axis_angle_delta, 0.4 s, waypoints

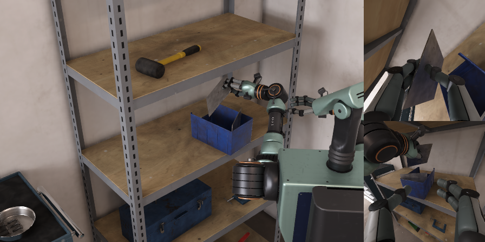R 698 51 207, 26 95 -14, 96 -27 0, 52, tips 0 -35 145, 12 34 147, -12 34 146. L 744 323 267, 51 85 -13, 38 -36 -85, 0, tips 0 8 144, 12 -7 147, -12 -5 146. Camera -1004 289 1153, 85 11 -52, 11 -99 -3

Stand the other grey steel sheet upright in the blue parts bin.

right position: 0.0 0.0 0.0; rotation: 0.36 -0.39 0.85 0.1; gripper: 5.2; thumb: 0.0 0.0 0.0; index: 0.0 0.0 0.0; middle: 0.0 0.0 0.0
left position: 2.5 -1.9 -1.7; rotation: -0.92 -0.12 0.38 18.3; thumb: 0.0 -2.2 -1.1; index: 0.0 2.8 -1.7; middle: 0.0 1.7 -1.0
